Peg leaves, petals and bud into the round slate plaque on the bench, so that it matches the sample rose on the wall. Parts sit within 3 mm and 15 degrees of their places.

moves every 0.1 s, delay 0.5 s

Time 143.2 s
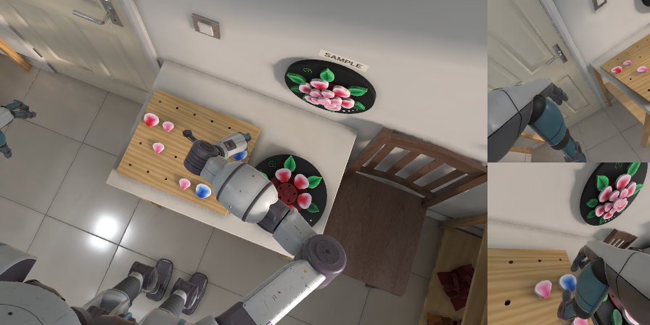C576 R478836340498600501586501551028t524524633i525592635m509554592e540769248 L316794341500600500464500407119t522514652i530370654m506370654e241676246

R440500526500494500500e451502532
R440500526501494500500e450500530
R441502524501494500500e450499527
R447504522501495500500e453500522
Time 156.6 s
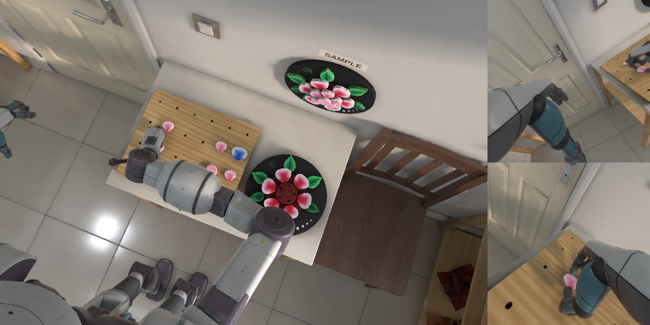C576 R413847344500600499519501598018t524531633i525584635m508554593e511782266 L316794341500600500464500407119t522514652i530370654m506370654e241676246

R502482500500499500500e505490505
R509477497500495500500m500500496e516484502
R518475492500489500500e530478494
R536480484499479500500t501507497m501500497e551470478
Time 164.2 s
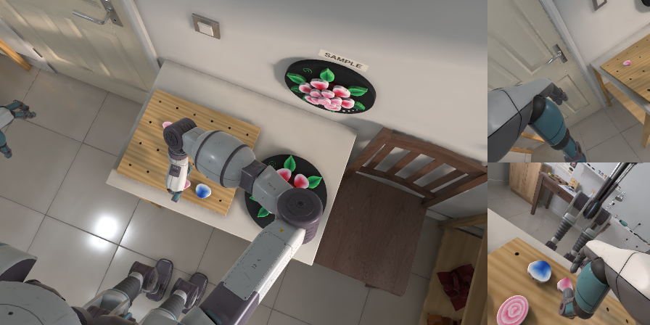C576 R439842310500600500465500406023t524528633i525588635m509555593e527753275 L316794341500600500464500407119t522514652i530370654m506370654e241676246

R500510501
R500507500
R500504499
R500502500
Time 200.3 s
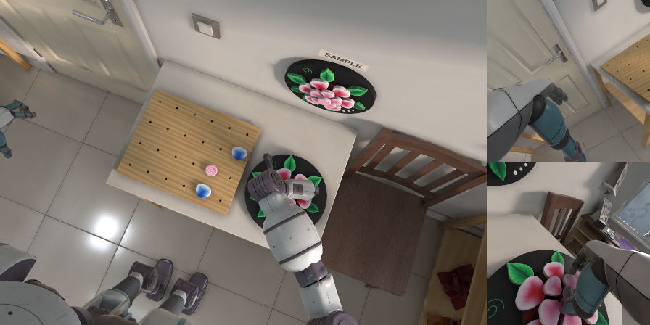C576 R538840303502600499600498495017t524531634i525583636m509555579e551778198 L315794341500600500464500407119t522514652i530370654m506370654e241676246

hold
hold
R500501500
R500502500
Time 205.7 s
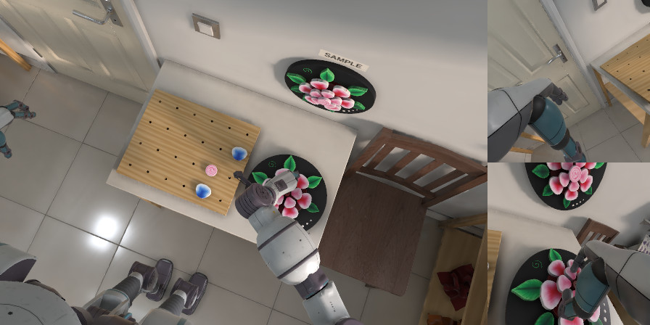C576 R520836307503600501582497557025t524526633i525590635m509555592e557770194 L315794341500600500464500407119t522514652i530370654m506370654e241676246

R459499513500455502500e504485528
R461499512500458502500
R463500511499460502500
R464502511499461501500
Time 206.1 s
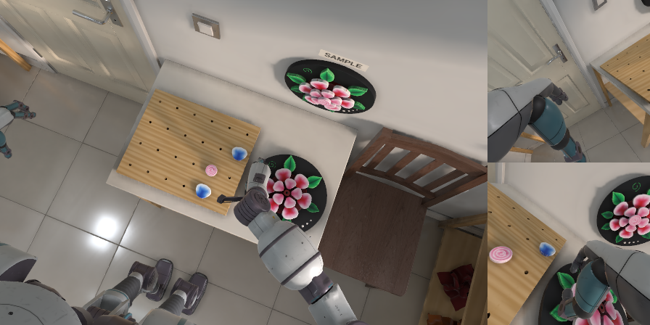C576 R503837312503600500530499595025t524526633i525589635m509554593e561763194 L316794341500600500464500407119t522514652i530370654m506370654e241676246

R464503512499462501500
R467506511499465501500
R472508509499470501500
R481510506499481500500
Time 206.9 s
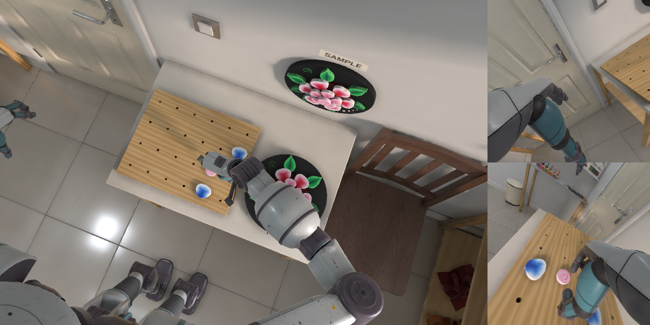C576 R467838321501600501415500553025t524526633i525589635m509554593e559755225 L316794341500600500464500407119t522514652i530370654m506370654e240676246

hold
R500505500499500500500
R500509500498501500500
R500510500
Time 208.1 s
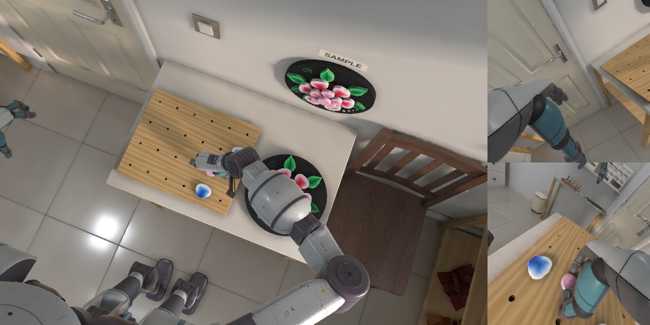C576 R462846323500600499407500536025t524526633i525589635m509554593e554760232 L316794341500600500464500407119t522514652i530370654m506370654e240676246

Ri501495500
Rt500503500i501495500
Rt500500499i500498499m500500499
Rt500502498i500496498m500500497
Rt501505498i501494497m500499496
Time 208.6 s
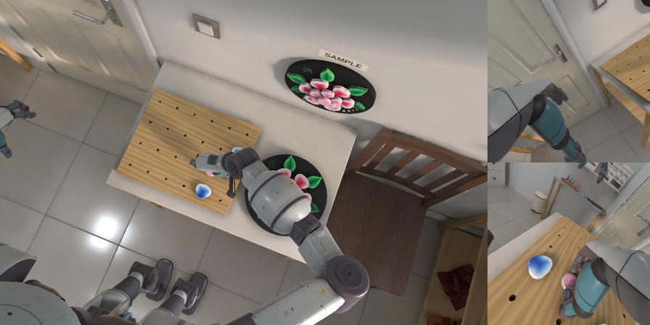C576 R462847323500600499407500536024t524527633i525589635m509554593e554760232 L316794341500600500464500407119t522514652i530370654m506370654e240676246

Rt501506498m500500496
R500498500t500507498i501492498m500500496
R500495500t500507498m500500496
R500490501m500500496
R500485501
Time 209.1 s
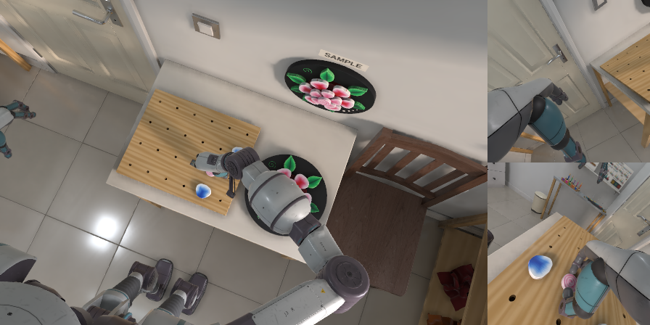C576 R462847323500600499407500536020t524529633i525585635m509555592e554760232 L315794341500600500464500407119t522514652i530370654m506370654e240676246

R504479499499502501500m500500496
R512476496499507501500e512484488
R527477491500517500500m500500496
R544481486500529500500
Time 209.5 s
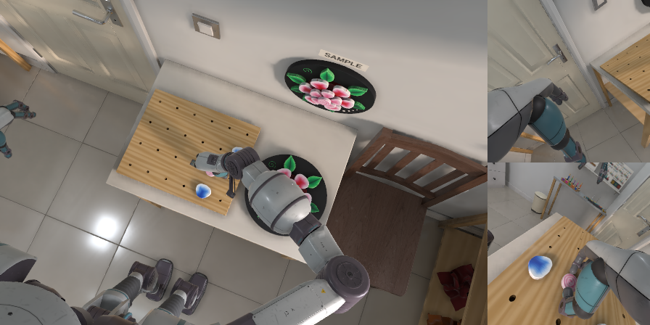C576 R462846323500600499407500536020t524530634i525585636m509554587e554759232 L316794341500600500464500407119t522514652i530370654m506370654e241676246

R557487482500538500500
R562494480501541500500m500501498
R563499480501542500500
R563501480501543500500
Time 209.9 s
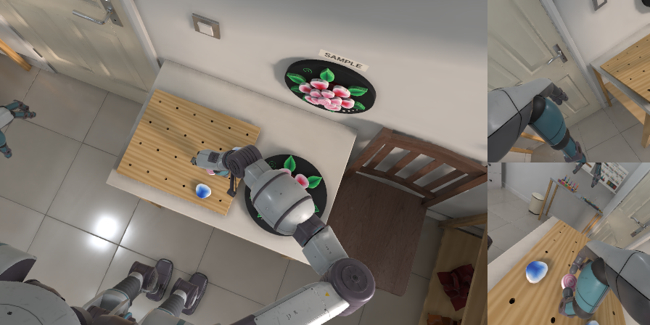C576 R463839323499600498408500538020t524530634i525585636m509554583e557755230 L315794342500600500464500407119t522514652i530370654m506370654e240676246

R562501481501542499500
R561501481500541499500e503490462
R555501484500537499500e502490472
R547502487501531499500e500494482
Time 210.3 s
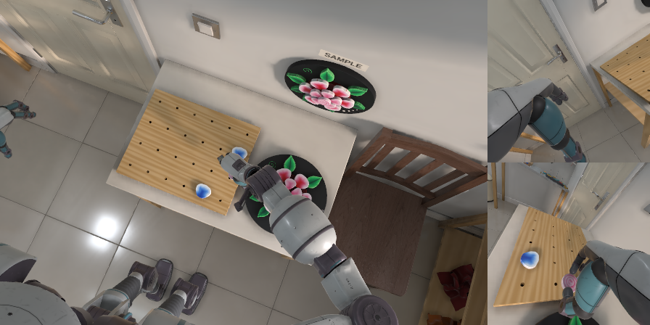C576 R483832317499600498434501575020t524530634i525585636m509554580e566748207 L316794341500600500464500407119t522514652i530370654m506370654e240676246

R534503490500523498500
R520507493499514498500
R508506498500506499500
R502504500500502499500
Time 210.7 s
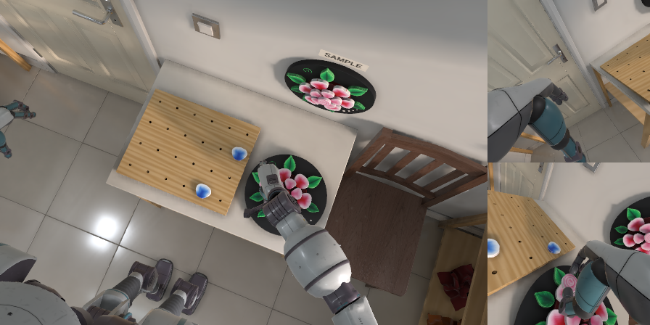C576 R510832309498600499491501600020t524530634i525585636m509555578e568743186 L315794341500600500464500407119t522514652i530370654m506370654e241676246

hold
R500500500
hold
R500501500
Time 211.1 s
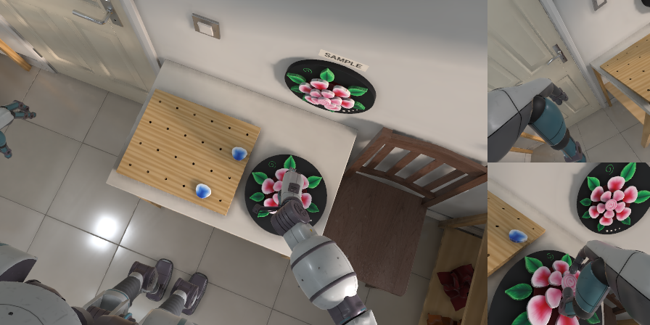C576 R528833303499600500534501594020t524530634i525585636m509555578e568742179 L316794341500600500464500407119t522514652i530370654m506370654e241676246

R500503499500500501500
R500505499499501502500
R501504499499501502500
R501504499500500502500
R500504499
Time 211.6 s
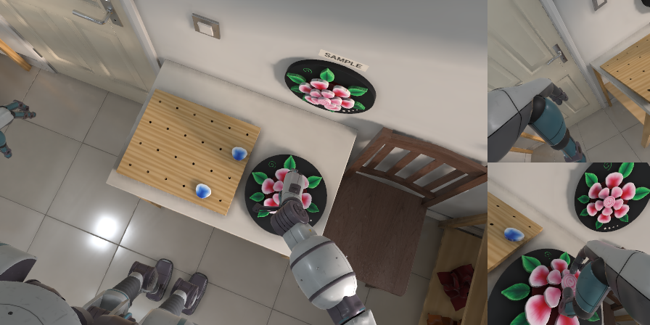C576 R529834303500600500535500594020t524530634i525585636m509555578e568742180 L316794341500600500464500407119t522514652i530370654m506370654e241676246

R500505499
R500506500
R500506500
R499504500
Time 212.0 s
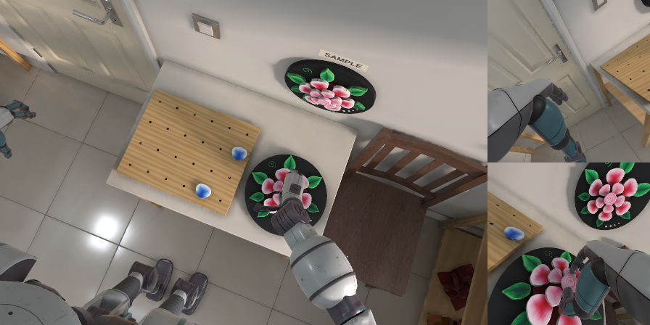C576 R529835303497600499536502593020t524530634i525585636m509555578e568743180 L316794341500600500464500407119t522514652i530370654m506370654e241676246

R500502500
hold
hold
hold
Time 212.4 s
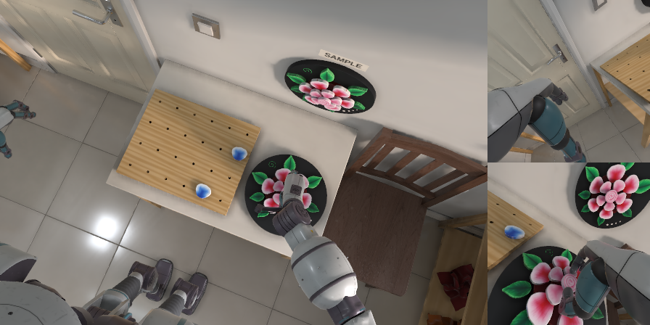C576 R529838303496600499536502593020t524530634i525585636m509555578e568743179 L316794341500600500464500407119t522514652i530370654m506370654e241676246

Rt500504499i500496499
Rt499500500i500499500
Rt500499500i500501500
hold
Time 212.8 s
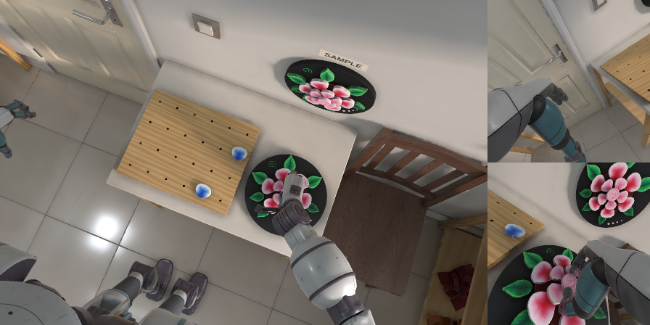C576 R529839303496600499536502593020t524530634i525585636m509555578e568744180 L316794341500600500464500407119t522514652i530370654m506370654e241676246

Rt501498500i500502500
Rt500497500i499504500m500499503
Rt500495500i499506499m500499507
Rt496492506i498509504m500501509
Rt497491511i498507508m500500508
Rt496495508m499500507
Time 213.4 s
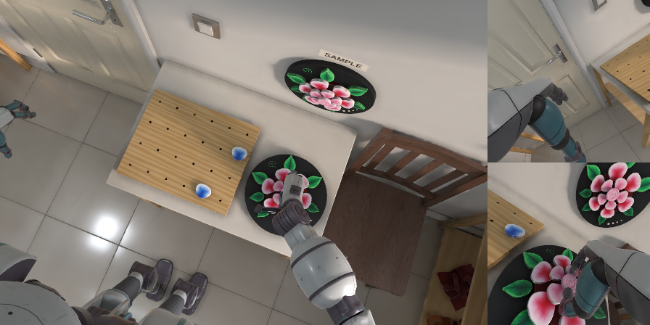C576 R529839303496600499536502593021t524529634i525586636m509555578e568744180 L316794341500600500464500407119t522514652i530370654m506370654e241676246

Rt500498503i499503505m499499505
Rt503498501
Rt502499500m500500502
Rt499499500i500503501
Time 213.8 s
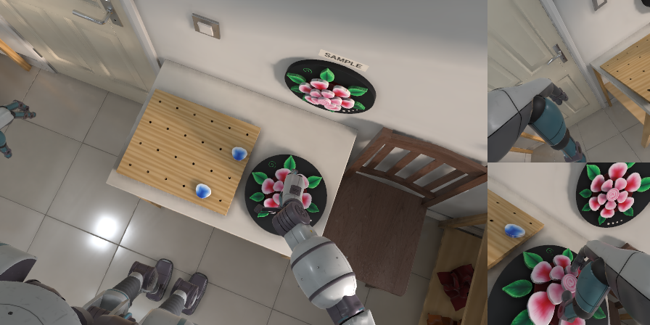C576 R529839303496600499536502593032t523522637i524594638m509555586e568744180 L316794341500600500464500407119t522514652i530370654m506370654e241676246

R500499500t499499500
R500490500t499499500i499503501
R502474497499502500500
R504457491500504500500i499500500
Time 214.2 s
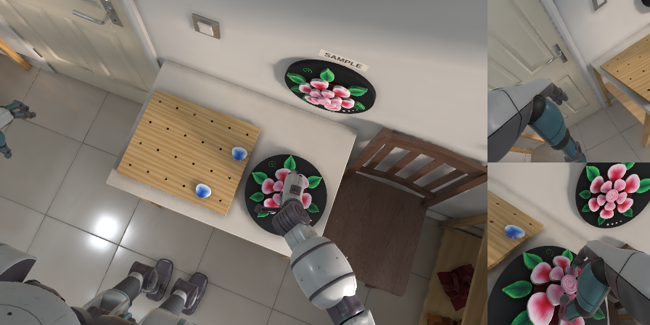C576 R529838303497600500536501593037t523518643i523597644m508554592e568744180 L315794341500600500464500407119t522514652i530370654m506370654e241676246

R509450478500507499500i500499500
R514452465500511499500
R519464453499515499500
R523481445499519499500
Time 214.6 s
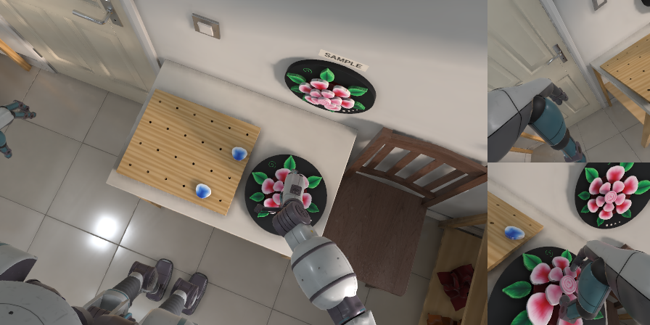C576 R529835302496600499536502593039t522517643i522599645m508554593e568743179 L316794342500600500464500407119t522514652i530370654m506370654e241676246

R523494446499519499500
R520498454499516499500
R515500467499511499500
R509502480499507499500
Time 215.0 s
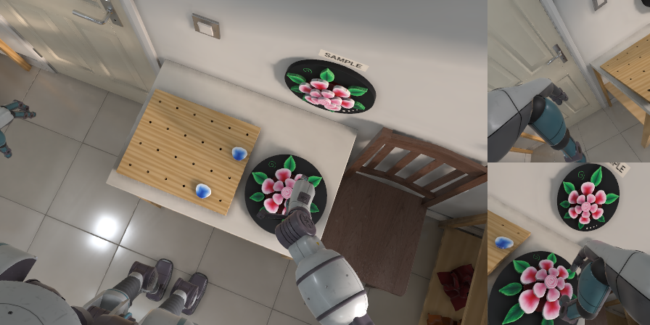C576 R534815291498600501548501588039t522517643i522599645m508554593e570730169 L315794341500600500464500407119t522514652i530370654m506370654e241676246

R504503491
R502502497
hold
hold
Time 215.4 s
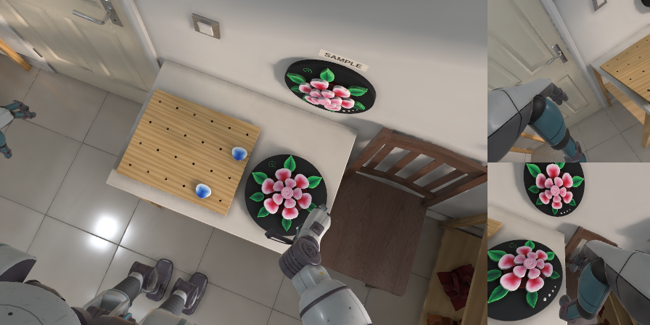C576 R543811270500600501569500573039t522517643i522599645m508554593e568712154 L316794341500600500464500407119t522514652i530370654m506370654e241676246

hold
hold
hold
hold
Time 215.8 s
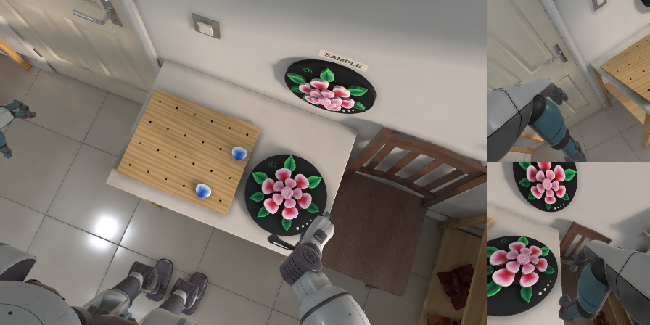C576 R545812267500600500572500570039t522517643i522599645m508554593e567708151 L316794341500600500464500407119t522514652i530370654m506370654e241676246

hold
hold
hold
hold
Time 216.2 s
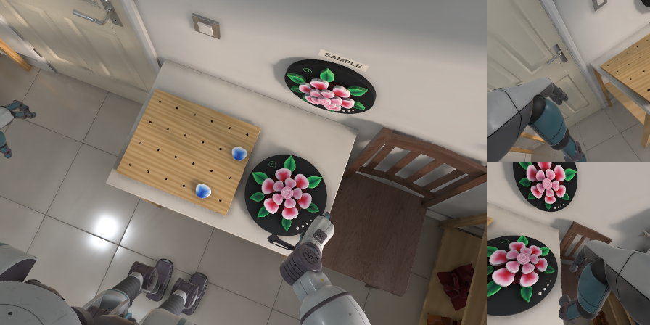C576 R545812267500600500572500570039t522517643i522599645m508554593e567708151 L316794341500600500464500407119t522514652i530370654m506370654e241676246

hold
hold
hold
hold
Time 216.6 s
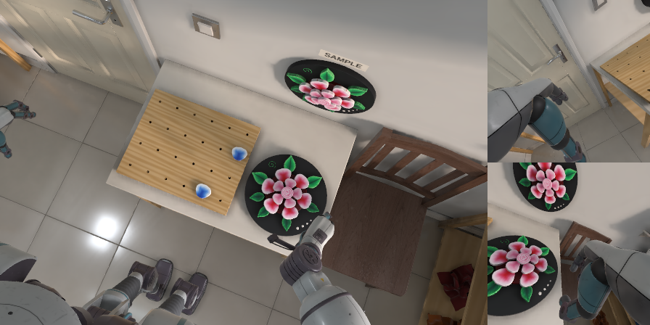C576 R545812267500600500572500570039t522517643i522599645m508554593e567708151 L316794341500600500464500407119t522514652i530370654m506370654e241676246

done
